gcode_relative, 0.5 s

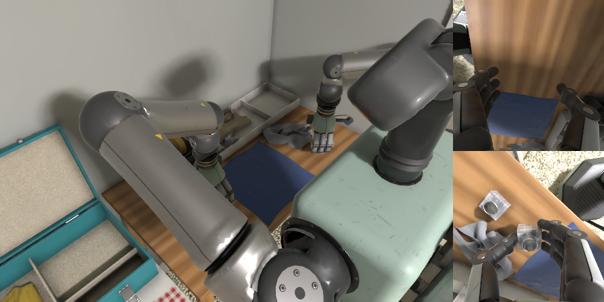R 398 -438 66, 0 0 -100, -68 74 0, 35, tips 0 -25 144, 23 24 146, 0 28 147, -23 27 146. L 472 28 114, -1 0 -100, 100 9 -1, 99, tips 0 59 145, 23 -57 147, 0 -57 147, -23 -58 147. Base. Camera -14 406 886, 53 -49 -69, -70 -72 -3

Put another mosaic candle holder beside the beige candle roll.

T1 G91 G1 X50.7 Y5.1 Z17.7 A0.2 B0.0 C-9.0 S20.7
T2 G91 G1 X0.0 Y0.0 Z0.0 A0.0 B0.0 C0.0 S99.4
